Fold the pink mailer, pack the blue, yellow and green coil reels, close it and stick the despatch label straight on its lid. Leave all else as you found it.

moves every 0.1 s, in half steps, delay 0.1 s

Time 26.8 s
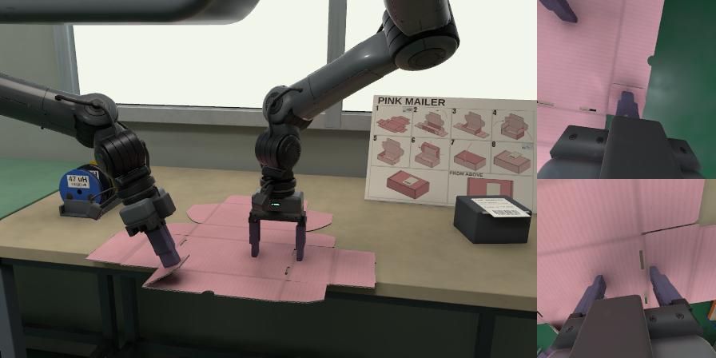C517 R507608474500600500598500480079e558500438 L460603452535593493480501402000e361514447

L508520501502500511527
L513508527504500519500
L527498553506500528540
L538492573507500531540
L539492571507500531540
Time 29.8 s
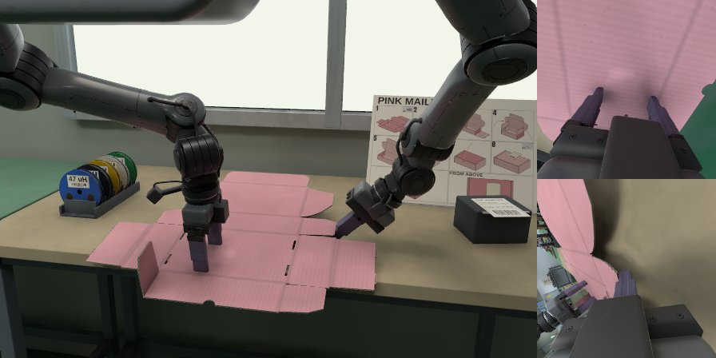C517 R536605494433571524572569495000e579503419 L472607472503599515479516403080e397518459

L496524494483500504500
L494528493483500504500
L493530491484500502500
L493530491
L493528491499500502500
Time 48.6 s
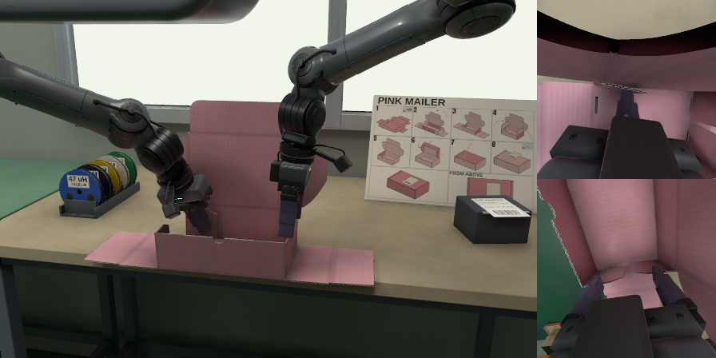C517 R512590470491600503520499598088e574488433 L469602493532588535593477472000e374512457

L490456477496502494500e469480503
L479412460491506490500e440460500
L470414462491506490500e438460495
L467442470492506488500
L440474472491508484500
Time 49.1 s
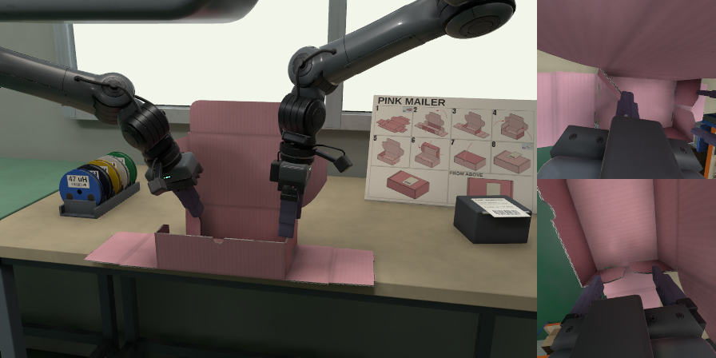C517 R512590470491600503520499598088e574488433 L465588488538587530591470470000e364506457

L407492475491510479500
L394502474489510479500
L394510474491510479500
L395528477495508481500
L394544480496506483500
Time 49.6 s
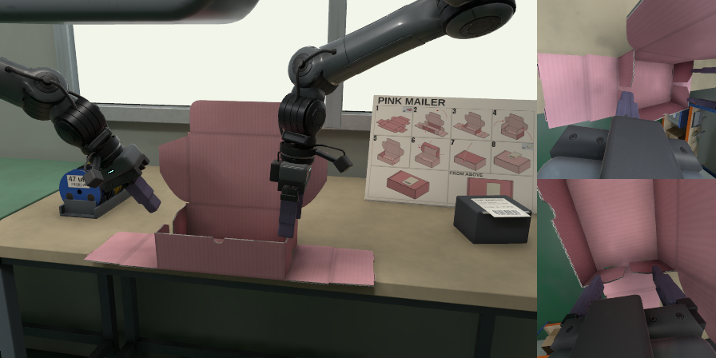C517 R512590470491600503520499598088e574488433 L440586480557580519580451466000e338492440

L396552481497506486500
L394552480497504486500e476480474
L393552478497504486500
L398552480497506486500
L427552483498504489500
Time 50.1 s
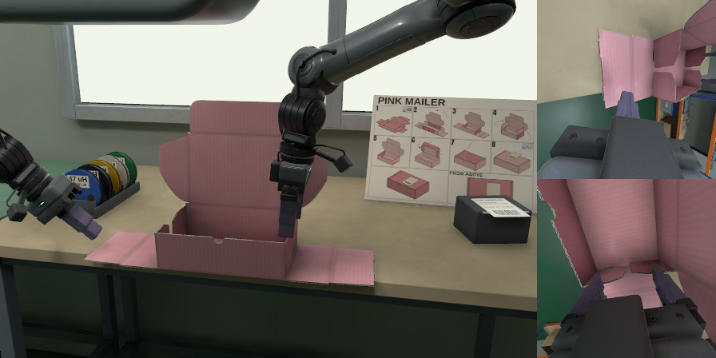C517 R512590470491600503520499598088e574488433 L411600475569572513571439464000e332489432

L463550486498502493500
L495558485498502495500
L516560487500502496500
L536536486
L544504487
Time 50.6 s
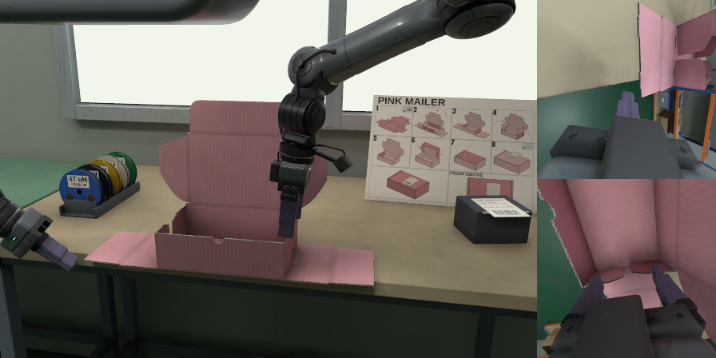C517 R512590470491600502520499598088e574488433 L406613472574567511565434463000e336497432

L536476490
L524456492498500499510
L524440499498500499507
L523436507497500501522
L524438522493500502500
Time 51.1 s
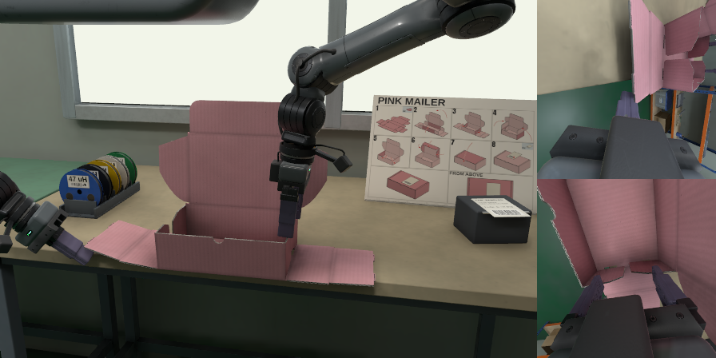C517 R512590470491600502520499598088e574488433 L415606471573567511566434463000e335495432

L529442537489502502540
L537448542484500502540e511484532
L546454537481500504540
L556458522477500504540
L567460505473500504540
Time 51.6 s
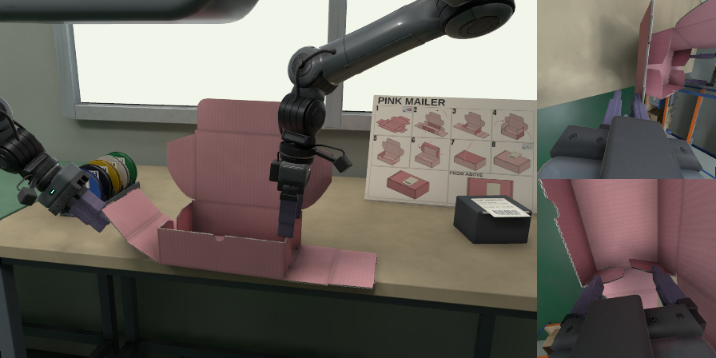C517 R512590471491600503520499598088e574488433 L425590480572570502567432472035e337489440

L573468488474500505500
L578478481479500505500
L577492478484500502500
R501522487498498499492 L574502481491500501500
R501524486 L567520483496500505500e543528527
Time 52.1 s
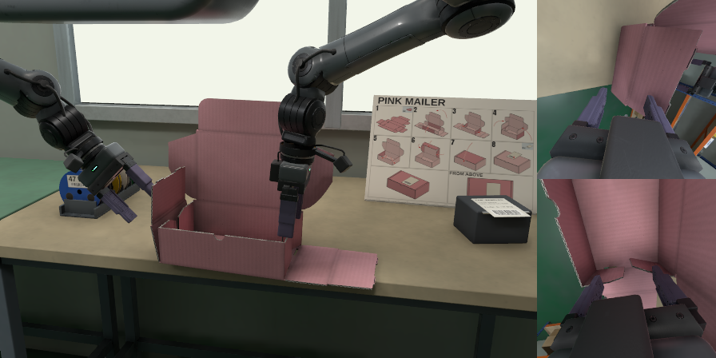C517 R512590471491600503520499598088e574488434 L445584478569571488570430486068e346495448

R502526484 L557536486500500511493
L541550488506500530500
L525560490510500551479
R501524487501500498500 L507566494511500565500
L493566497514500570468e613518557
